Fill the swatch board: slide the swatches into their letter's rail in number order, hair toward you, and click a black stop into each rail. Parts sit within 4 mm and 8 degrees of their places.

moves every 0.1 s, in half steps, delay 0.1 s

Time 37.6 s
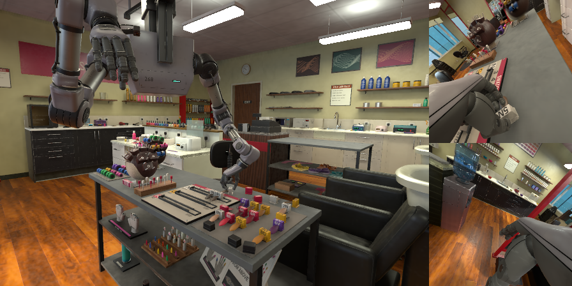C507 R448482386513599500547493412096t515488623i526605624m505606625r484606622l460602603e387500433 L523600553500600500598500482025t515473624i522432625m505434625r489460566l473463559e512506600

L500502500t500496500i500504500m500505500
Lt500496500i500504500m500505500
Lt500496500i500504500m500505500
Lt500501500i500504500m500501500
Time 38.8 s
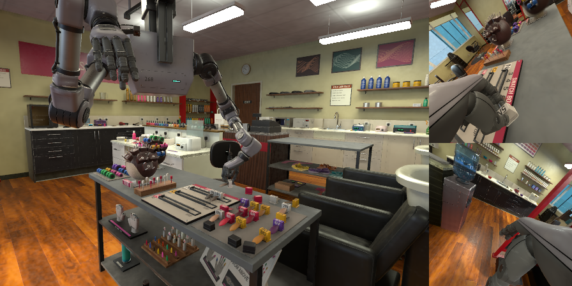C507 R448482386514599500547493412096t515488623i526605624m505606625r484606622l460602603e387500433 L522587546495600498600505502011t516467624i522439625m505441625r489460563l473463556e524495605

L483488425489434515500r500500497l500500498
L484506427486434514500t501480493l500499498
L483516429485438512500
L486528443488450509500i499510497r500499497l500499498
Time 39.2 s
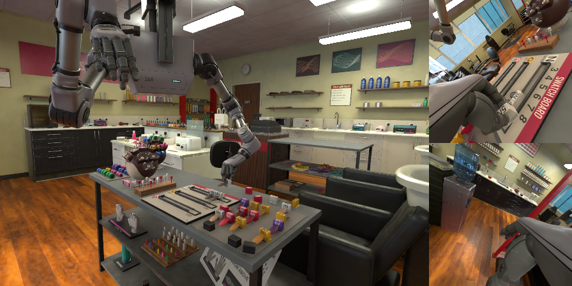C507 R448482386514599500547493412096t515488623i526605624m505606625r484606622l460602603e387500433 L518583530488598487587517546011t516467624i522440625m505441625r489460559l473462554e527491606

L489538457490460506500
L493538477493478503500
L498532490497490499500r500499499l500499499
L500520496
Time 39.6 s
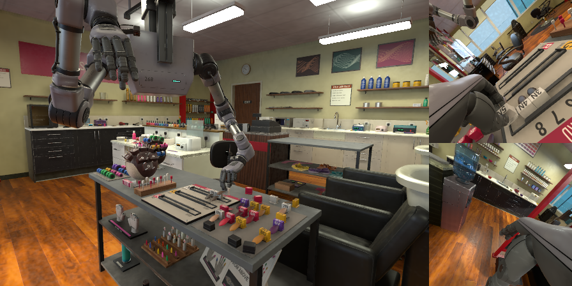C507 R448482386513599500547493412096t515488623i526605624m505606625r484606622l460602603e387500433 L515590520488596477570525567011t515467624i522440625m505441626r488459557l473461552e516500605

L500510500
L500504500
hold
hold
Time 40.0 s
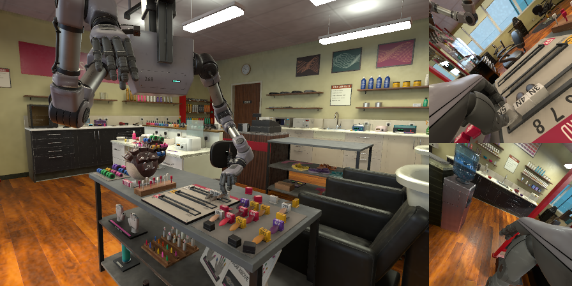C507 R448482386514599500547493412096t515488623i526605624m505606625r484606622l460602603e387500433 L515593520489597476569525568011t515467624i522440625m505441626r488458556l472461551e513502603

hold
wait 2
L499502503492504497500
L500506504486506493500
L500508504485508489500
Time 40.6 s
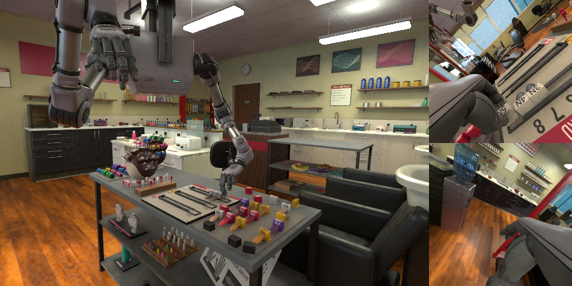C507 R448482386514599500547493412096t515488623i526605624m505606625r484606622l460602603e387500433 L515593520490596474570525567011t515467624i522440625m505441626r488458556l472461551e513502604

L499506503486508491500
L499508503490504495500
L501510502
L500508506
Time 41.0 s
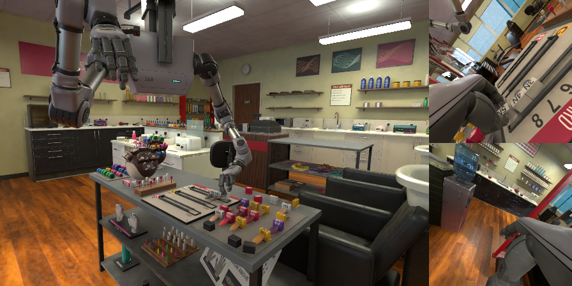C507 R448482386514599500547493412096t515488623i526605624m505606625r484606622l460602603e387500433 L515595520494594465575527561011t515467624i522440625m505441626r488458556l472461551e513502604

L499504509502500499500
L500504504516500496500
L497504493527500492500
L495506487532498489500
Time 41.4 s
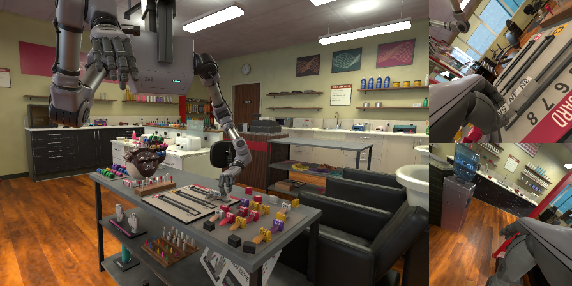C507 R448482386514599500547493412096t515488623i526605624m505606625r484606622l460602603e387500433 L515596521495595469575524562011t515466624i522439625m505441626r488458556l472461551e512502604

L492506490530498490500
L487504501521498494500
L484502513t503481493m500512494r500499500l500499499
L478500521
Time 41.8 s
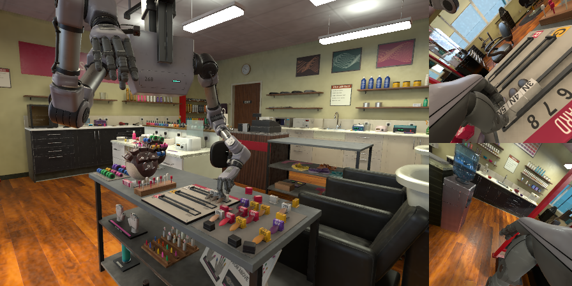C507 R448482386514599500547493412096t515488623i526605624m505606625r484606622l460602603e387500433 L514597520501599489575507566011t515467624i522440625m505441626r488458556l472461551e501508600

L474502526
L475502523
L481500518
L489500511
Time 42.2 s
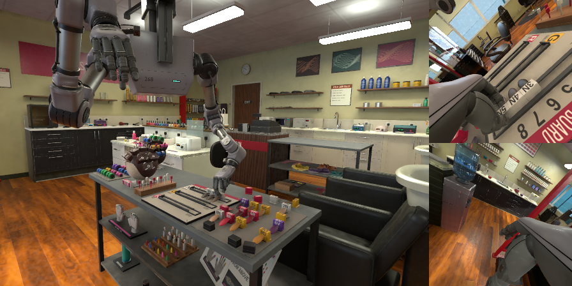C507 R448482386514599500547493412096t515488623i526605624m505606625r484606622l460602603e387500433 L508597525502599489575506566011t515467624i522440625m505441625r488457556l472460551e497506604

hold
hold
hold
Lt501490497i500505498m500506497
L500498500t499500500i500501500m500501500
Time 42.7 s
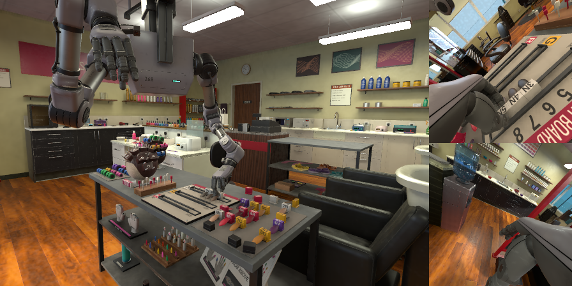C507 R448482386514599500547493412096t515488623i526605624m505606625r484606622l460602603e387500433 L507597526501599489575506566011t516467624i522440625m505441625r488457556l472460551e496506605

L502488499t500501500i500499500m500499500
L504478499500496500500i500499500
L512474493500484500500t500500499i500499500m500499500
L525478488500468500500t500501500i500499500m500499500
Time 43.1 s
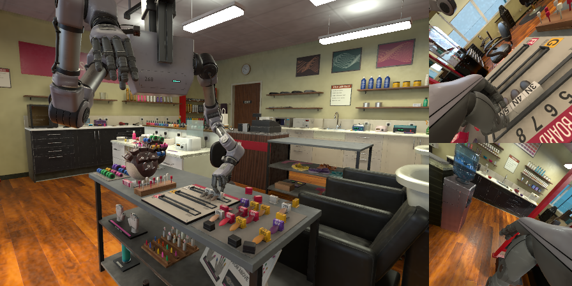C507 R448482386514599500547493412096t515488623i526605624m505606625r484606622l460602603e387500433 L508594526502599490573506568014t515469624i522439625m505440626r488457556l472460551e497504606

L539486485500450500500t500505500i500495500m500494500r500502504l500502503
L550496480502436499500t500508500i501492500m500491499r500501505l500501504
L558500477503426501500t500507500m500491500r500501505l500501505
L560500478501426502500r500501505l500501505
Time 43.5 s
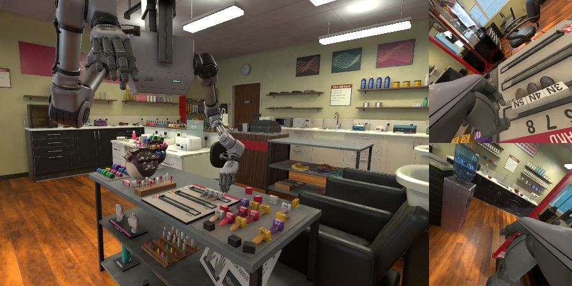C507 R448482386514599500547493412096t515488623i526605624m505606625r484606622l460602603e387500433 L517592523505600492541505591026t515474624i522433625m505433625r488459560l473461554e498501609

L564500481500426500500i500498500m500498500r500501505l500501504
L565500485502424499500r500501504l500501503
L562500488502424499500
L563502490500424500500
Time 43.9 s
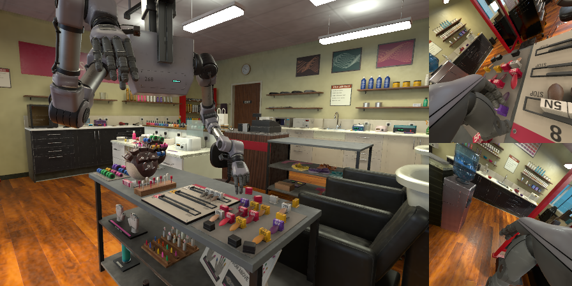C507 R448482386514599500547493412096t515488623i526605624m505606625r484606622l460602603e387500433 L531591519506600497487504599032t515477624i523430625m505430625r489460566l473462558e491505606

L562502493500424500500l500500501
L562500495500424500500
L562500499501426502500
L563500501501424502500
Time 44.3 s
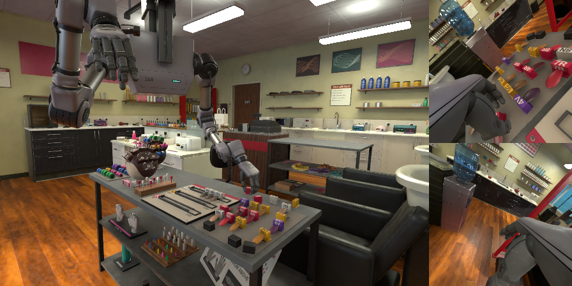C507 R448482386514599500547493412096t515488623i526605624m505606625r484606622l460602603e387500433 L544591518505600500437503577032t515477624i523430625m505430625r489460566l473462559e487510600

L562502504502422499500
L558502505500424500500
L554500507500426500500
L555500508500424500500
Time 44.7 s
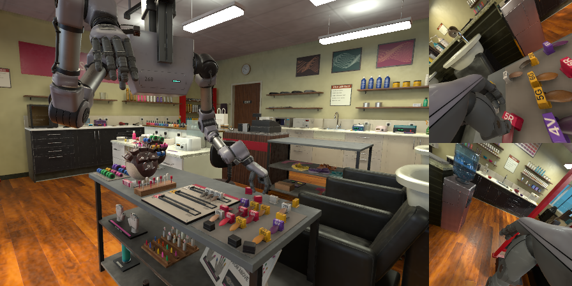C507 R448482386514599500547493412096t515488623i526605624m505606625r484606622l460602603e387500433 L556592519502600502405502532032t515477624i523430625m505430625r489460566l473462560e490516592

L551500510500424500500
L547500509500424500500
L543500511501424502500
L540502510499424503500
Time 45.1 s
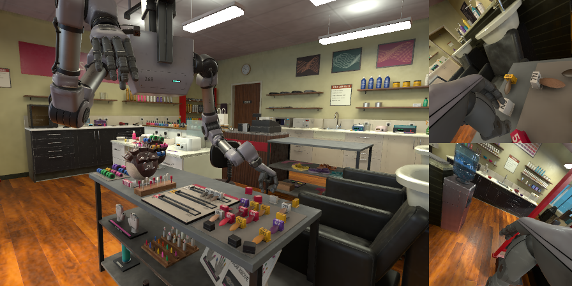C507 R448482386514599500547493412096t515488623i526605624m505606625r484606622l460602603e387500433 L567591521501600501403501477032t515477624i523430625m505430625r489460566l473462560e495521581

L534506510500432500500
L529512508500442500500
L517518506500460500500
L512518504502474499500
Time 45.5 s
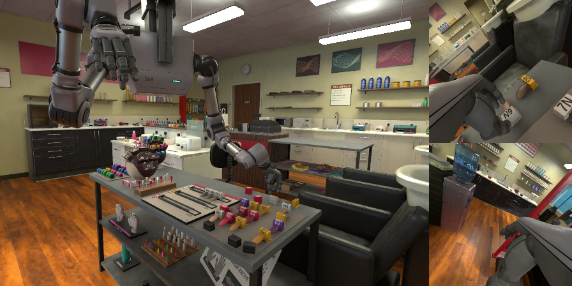C507 R448482386514599500547493412096t515488623i526605624m505606625r484606622l460602603e387500433 L574593522500600499423500436032t515477624i523430625m505430625r489460566l473462560e503524570

L503514501503486501500
L500508500
L500504500500500500500
hold
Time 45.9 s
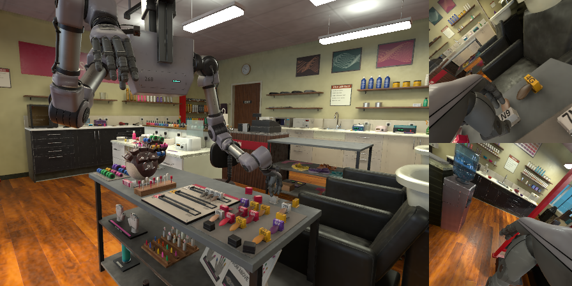C507 R448482386514599500547493412096t515488623i526605624m505606625r484606622l460602603e387500433 L575596523500600500429500430032t515477624i523430625m505430625r489460566l473462560e505525565

hold
L500514500t500499500i500502500m500501500
L501526502502502499500t500496500i500505500m500505500
L500522500
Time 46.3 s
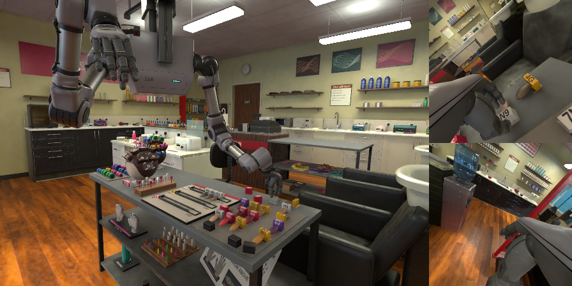C507 R448482386514599500547493412096t515488623i526605624m505606625r484606622l460602603e387500433 L575598523500600501429501430031t515477624i522431625m505430625r489460566l473462560e505525564

L500512500t500496500i500505500m500505500
Lt500496500i500505500m500505500
L498502501i500505500m500505500
Lt500496500i500505500m500505500
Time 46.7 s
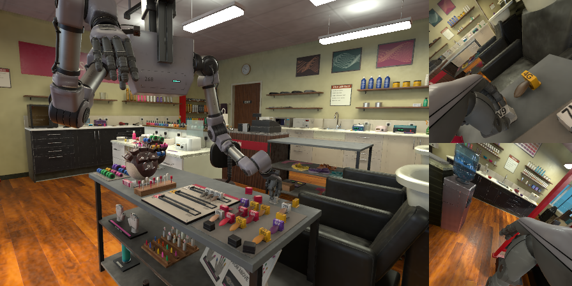C507 R448482386514599500547493412096t515488623i526605624m505606625r484606622l460602603e387500433 L575600523501600501428501431020t515471624i522437625m505437625r489460566l473462560e505525563

Lt500496500i500505500m500505500
Lt500496500i500505500m500505500
L500498500t500497499i500502499m500501499
L497486499500504500500t501489497i500505498m500504498r500500498l500500498
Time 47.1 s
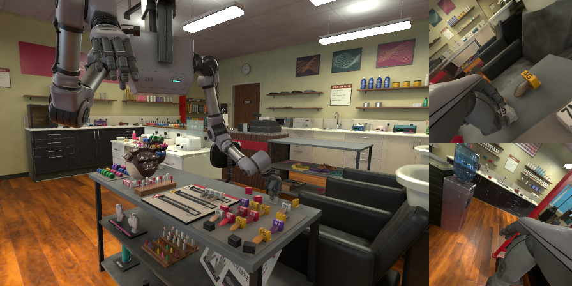C507 R448482386514599500547493412096t515488623i526605624m505606625r484606622l460602603e387500433 L575600523501600501428501431014t515470625i521441626m505441626r489460566l473462560e505525563

L495470498500512500500t502482494i499508497m500507496r500500497
L490452495502530499500t502480493i499509497m500509496l500500497
L482440492503546497500i499511496r500500497
L472446489505562496500m500510496r500500497l500500498
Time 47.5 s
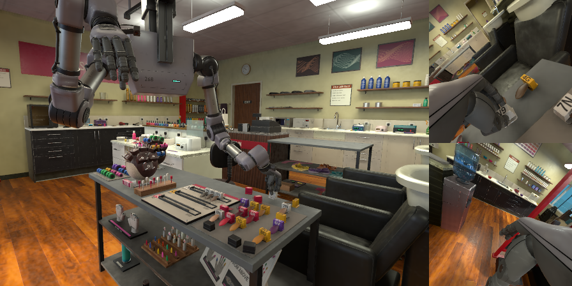C507 R448482386514599500547493412096t515488623i526605624m505606625r484606622l460602603e387500433 L573592522501600502418502442012t515468624i522441625m505441625r489460563l473462557e503525568

L467462487505570496500l500500498
L464482484502572495500r500500497l500500498
L462494485502572495500
L456500487500572496500r500499497l500499498
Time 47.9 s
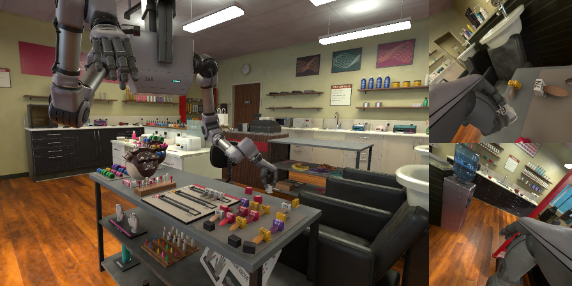C507 R448482386514599500547493412096t515488623i526605624m505606625r484606622l460602603e387500433 L566585519506600503401507490011t515468624i521441625m505442625r489460560l473462555e495521581

L454502488500572496500
L453502489500574494500
L450502488498576494500r500499499l500499498
L449502490496574495500
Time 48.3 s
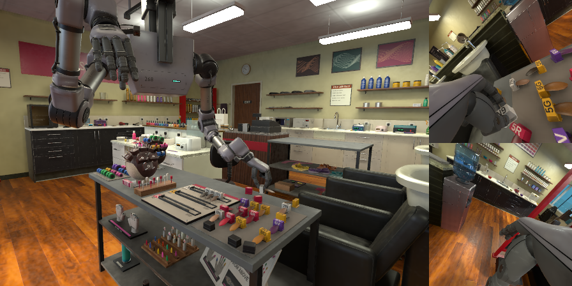C507 R448482386514599500547493412096t515488623i526605624m505606625r484606622l460602603e387500433 L556585516512599500410511543011t515468624i521441625m505442625r488459557l473461553e489516592

L448500493496574495500
L445500498497574497500r500499499l500499499
L446502500497572497500
L449502501495568498500
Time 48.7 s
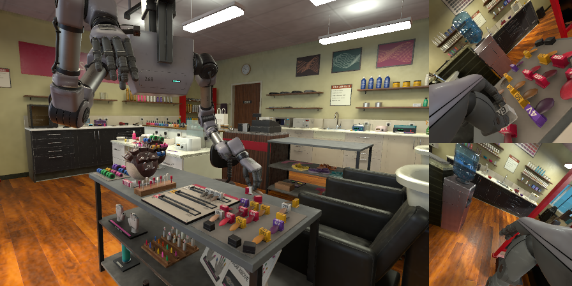C507 R448482386514599500547493412096t515488623i526605624m505606625r484606622l460602603e387500433 L545585515513599492447514583011t515468624i521441625m505442625r488458556l472460551e489509602

L449502503495566498500
L450500505495566498500
L449500507494570500500
L446502511494572502500
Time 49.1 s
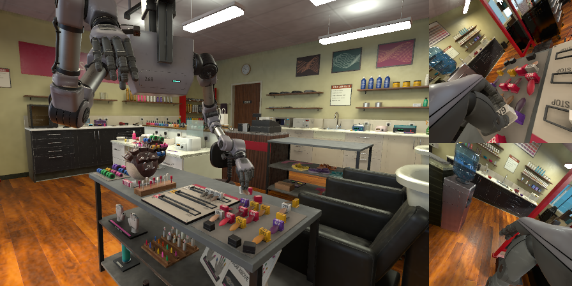C507 R448482386514599500547493412096t515488623i526605624m505606625r484606622l460602603e387500433 L534586515509598483493518598011t515468624i521441625m505442625r488457556l472460551e494503608

L446500511494572502500
L445500513494574502500
L450500515495572504500
L460510514495562504500
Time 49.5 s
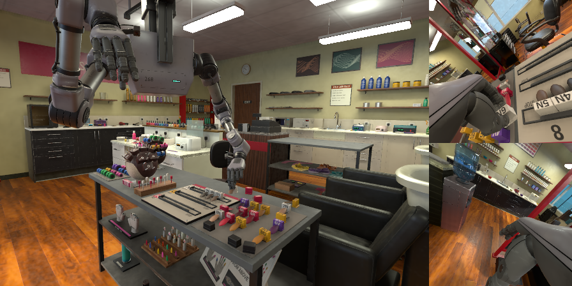C507 R448482386514599500547493412096t515488623i526605624m505606625r484606622l460602603e387500433 L522586518499597477544522587011t515468624i521441625m505442625r488457556l472460551e512496610

L470522510495550504500
L480530508498532505500
L491530504500516504500
L496522501501506502500
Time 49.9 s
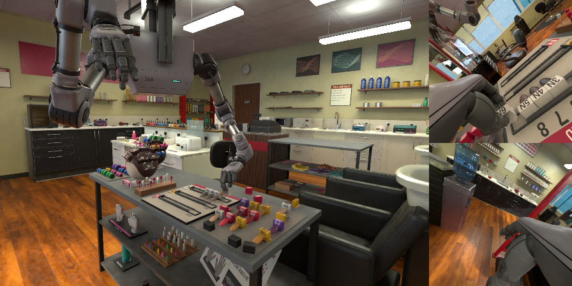C507 R448482386513599500547493412096t515488623i526605624m505606625r484606622l460602603e387500433 L515590520489596476568525569011t515468624i521441625m505442625r488457556l472460551e515499606

L500512500
L502506499
hold
hold
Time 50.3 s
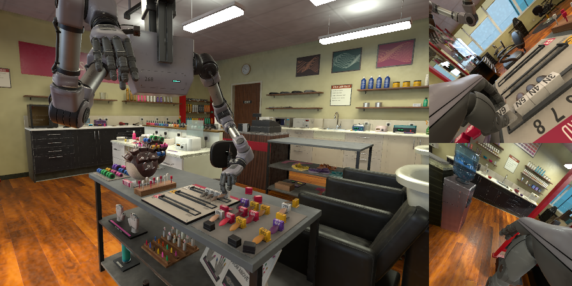C507 R448482386514599500547493412096t515488623i526605624m505606625r484606622l460602603e387500433 L515593520489596476569525568011t515468624i521441625m505442625r488457556l472460551e514502603

hold
hold
hold
L499500503
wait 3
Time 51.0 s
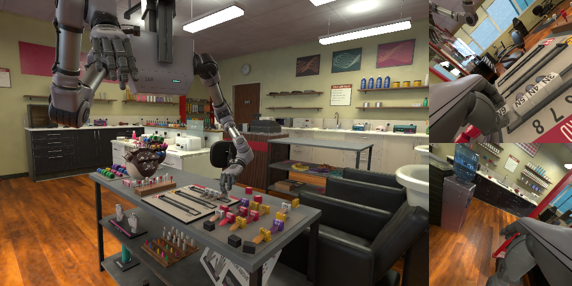C507 R448482386514599500547493412096t515488623i526605624m505606625r484606622l460602603e387500433 L515593520489596476569525568011t515468624i521441625m505442625r488457556l472460551e514502604

L499510503496504495500
L497520503493510492500
L497516508
L499506509
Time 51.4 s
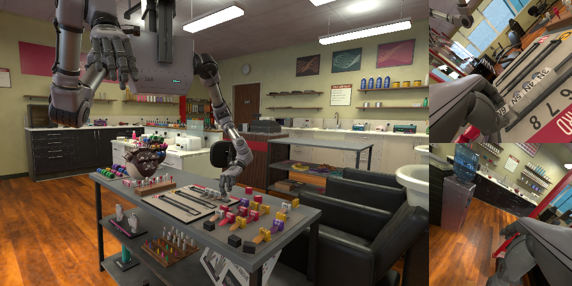C507 R448482386514599500547493412096t515488623i526605624m505606625r484606622l460602603e387500433 L515596520491596473572525564011t515468624i521441625m505442625r488457556l472460551e512503603

L500504504514500497500
L496506495528498493500
L494508490532498489500
L494506490530498490500
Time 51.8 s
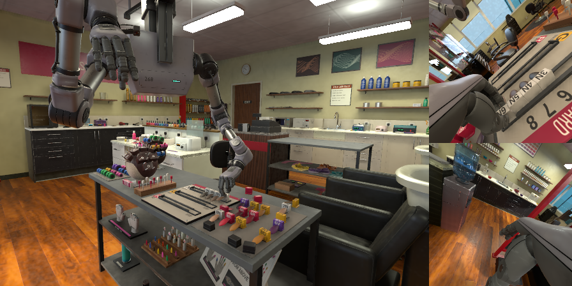C507 R448482386514599500547493412096t515488623i526605624m505606625r484606622l460602603e387500433 L514597521494599485573515567011t515468624i521441625m505442625r488457556l472460551e508506602

L489504500521498494500
L484502513
L477502524
L474502526
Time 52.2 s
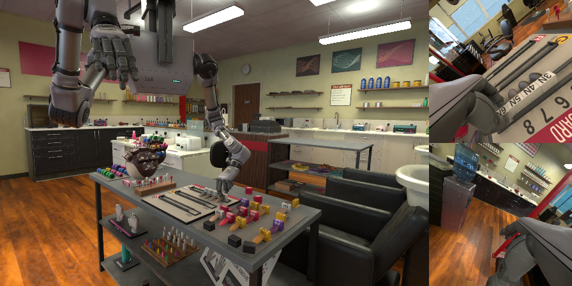C507 R448482386514599500547493412096t515488623i526605624m505606625r484606622l460602603e387500433 L512597522498600497573504569011t515468624i521441625m505442625r488457556l472460551e500510599

L475500525
L480500521
L489502511
hold
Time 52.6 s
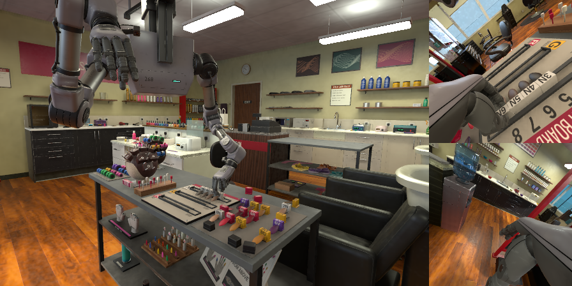C507 R448482386514599500547493412096t515488623i526605624m505606625r484606622l460602603e387500433 L507597526498600497573504569011t515468624i521441625m505442625r488457556l472460551e496508602

hold
L500500500t501486496i499508497m500508496
L500498500t500495499i500503499m500503499
L500488500t500501500i500499500m500499500
L502478499
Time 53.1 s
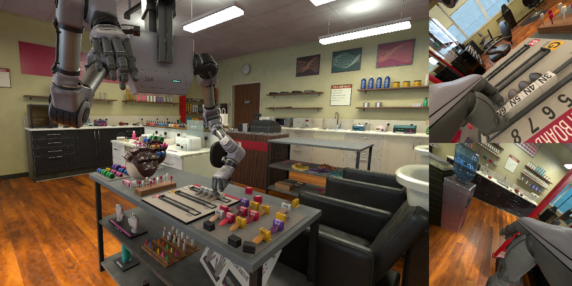C507 R448482386514599500547493412096t515488623i526605624m505606625r484606622l460602603e387500433 L507597527498600497573504569012t515468624i521441625m505442625r488457556l472460551e496507603

L511474496i500499500m500499500
L526476490t500500499i500499500
L553484477502498499500t500503500i500495500m500495500r500501503l500501502
L577494465t500507501i501492500m500492500r500502506l501502505
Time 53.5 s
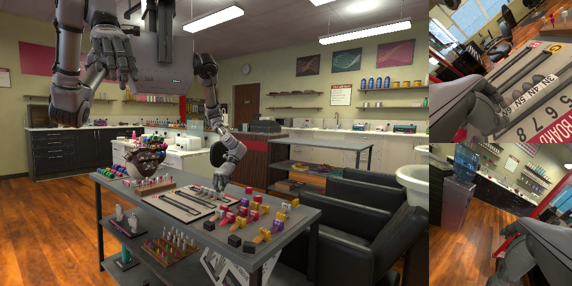C507 R448482386514599500547493412096t515488623i526605624m505606625r484606622l460602603e387500433 L509592526498600497573504569014t515469624i522439625m505440626r488457556l472460551e500505605

L593500459501498497500t500508501i501491500m500491500r500503507l501503506
L602500458501496497500t500505500r500501506l500502505
L605500456t500502500r500500504l500501504
L607500456500496500500r500500503
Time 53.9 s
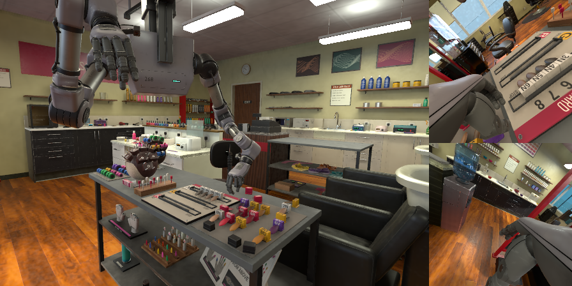C507 R448482386514599500547493412096t515488623i526605624m505606625r484606622l460602603e387500433 L528592518499600498571502570031t515476624i523430625m505431626r489460563l473463557e516507597

L605500454
L601500456501496497500
L602500458
L602500458502496499500
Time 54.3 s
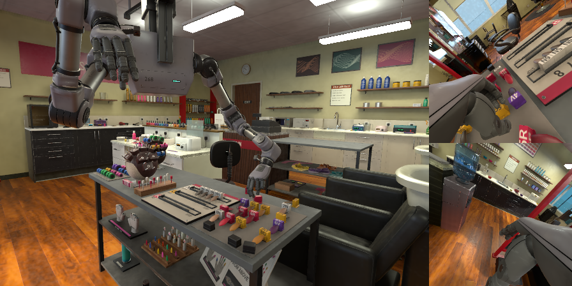C507 R448482386514599500547493412096t515488623i526605624m505606625r484606622l460602603e387500433 L551592508499600499569502572032t515477624i523429625m505430626r489460566l473463559e529509583

L602498458502496499500
L595500458
L577504467501498497500
L557506475
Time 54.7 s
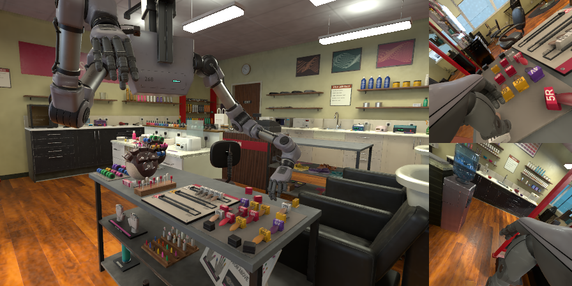C507 R448482386514599500547493412096t515488623i526605624m505606625r484606622l460602603e387500433 L573592499499600499568501574032t515477624i523429625m505430626r489460566l473463559e538511564

L533512487501498497500
L513514495
L502512499
L501506502
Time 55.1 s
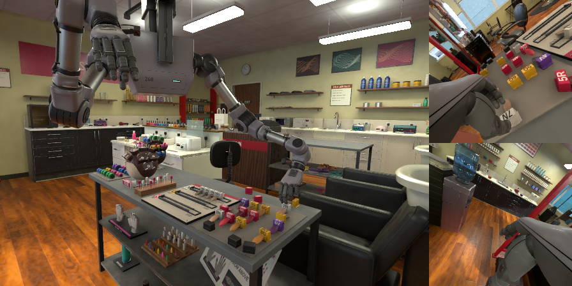C507 R448482386514599500547493412096t515488623i526605624m505606625r484606622l460602603e387500433 L581594495500600500567500574032t515477624i523429625m505430626r489460566l473463559e541511553

L502502499
hold
hold
hold
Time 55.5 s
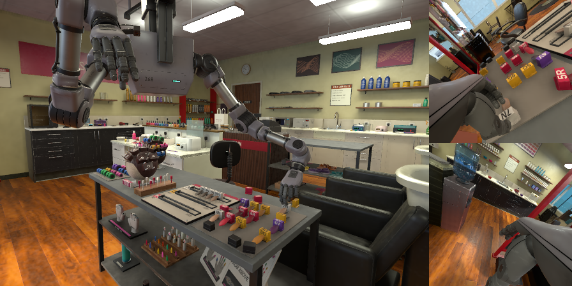C507 R448482386514599500547493412096t515488623i526605624m505606625r484606622l460602603e387500433 L581595495500600500567500574032t515477624i523429625m505430626r489460566l473463559e541511552

L500512500t500496500i500504500m500504500
L502524499500502500500t500494500i499505500m500506500
L501522497i499505500
L499514498t500495500i499506500m500506500
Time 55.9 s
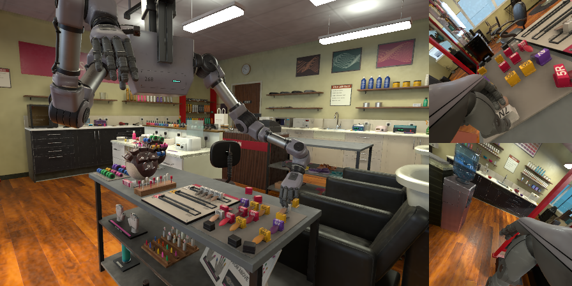C507 R448482386514599500547493412096t515488623i526605624m505606625r484606622l460602603e387500433 L581598495500600500567500574024t515473624i522433626m505434626r489460566l473463559e541511550

Lt500496500i499506500m500506500
Lt500496500i499506500m500506500
Lt500495500i499506500m500506500
Lt500499499i500502499m500502499
